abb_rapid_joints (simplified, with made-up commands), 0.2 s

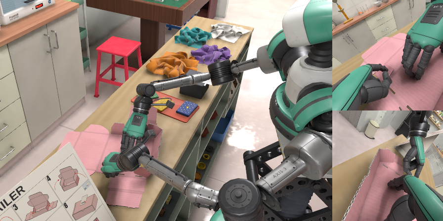R joints 58 21 -55 69 79 -65 -50, 558 -21 13, 2 3 -100, 18 98 3, 96, tips 15 -16 122, 21 104 125, 4 109 123, -13 107 122, -28 103 103. L joints 68 40 -75 79 74 -43 15, 595 112 19, -11 -22 -97, -91 42 1, 0, tips 33 -78 95, 28 -112 121, 6 -40 64, -10 -37 59, -22 -38 54. Torso joints 251. Base. Camera 410 885 873, 5 -80 -59, -99 -10 5
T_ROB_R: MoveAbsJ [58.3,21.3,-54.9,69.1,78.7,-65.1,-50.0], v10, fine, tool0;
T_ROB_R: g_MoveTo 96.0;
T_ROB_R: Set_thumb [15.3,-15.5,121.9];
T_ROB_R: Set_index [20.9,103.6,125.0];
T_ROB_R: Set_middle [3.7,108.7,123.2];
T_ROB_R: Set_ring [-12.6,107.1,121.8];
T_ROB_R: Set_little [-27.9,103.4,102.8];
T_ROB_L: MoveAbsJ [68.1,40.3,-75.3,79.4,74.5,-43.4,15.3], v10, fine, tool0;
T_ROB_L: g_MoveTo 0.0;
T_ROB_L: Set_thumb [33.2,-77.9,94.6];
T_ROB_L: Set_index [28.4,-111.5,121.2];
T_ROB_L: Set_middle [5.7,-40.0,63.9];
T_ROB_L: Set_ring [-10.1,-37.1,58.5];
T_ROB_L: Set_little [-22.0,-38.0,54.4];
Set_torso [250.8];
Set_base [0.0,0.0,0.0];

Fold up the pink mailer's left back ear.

T_ROB_R: MoveAbsJ [57.8,20.2,-55.6,66.1,78.6,-64.9,-51.7], v80, fine, tool0;
T_ROB_R: g_MoveTo 92.1;
T_ROB_R: Set_thumb [15.3,-9.0,123.9];
T_ROB_R: Set_index [20.8,103.9,125.1];
T_ROB_R: Set_middle [3.7,105.1,125.2];
T_ROB_R: Set_ring [-12.6,107.5,122.0];
T_ROB_R: Set_little [-28.2,104.5,101.5];
T_ROB_L: MoveAbsJ [70.8,42.3,-74.8,84.1,70.9,-47.5,21.2], v150, fine, tool0;
T_ROB_L: Set_index [28.0,-110.5,121.2];
T_ROB_L: Set_middle [5.7,-40.0,63.8];
T_ROB_L: Set_ring [-10.1,-37.2,58.3];
T_ROB_L: Set_little [-21.2,-37.3,55.0];
Set_torso [249.9];
